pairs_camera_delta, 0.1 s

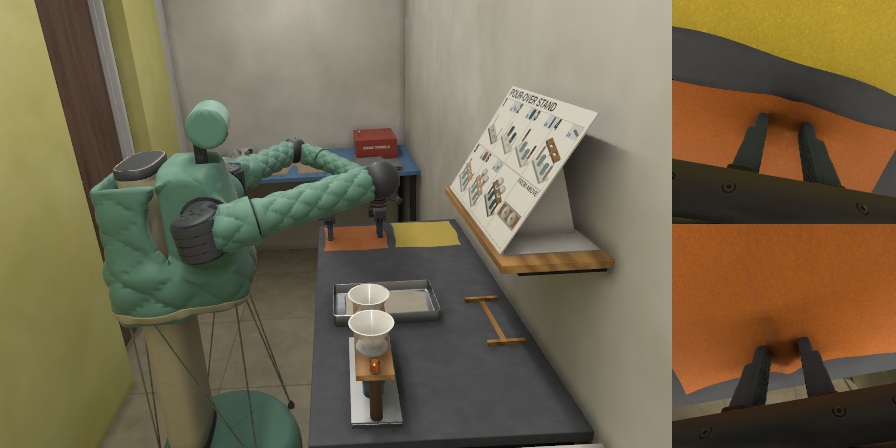R -22 49 1994, 6 93 37, 2 37 -93, 30. L 179 38 1993, 6 93 38, 3 37 -93, 31. Base. Camera 1626, -6 -93 -38

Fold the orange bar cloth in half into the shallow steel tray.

R: position x=+0 y=+2 z=+0 rotation rx=-0.1 ry=+0.0 rz=+0.1 grip=-4 | L: position x=+0 y=+3 z=+1 rotation rx=-0.1 ry=+0.0 rz=+0.1 grip=-6 | base forward=+0 left=+0 turn_left=+0.0
